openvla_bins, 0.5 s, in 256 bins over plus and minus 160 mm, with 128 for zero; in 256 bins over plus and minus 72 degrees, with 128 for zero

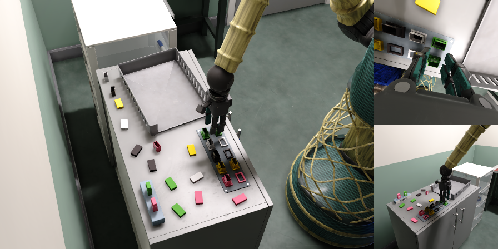R 99 -2 1557, -3 63 77, -34 -74 59, 36. Base. Camera 1264, 2 -63 -78

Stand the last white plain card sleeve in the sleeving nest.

61 72 125 128 127 127 82 128 128 128
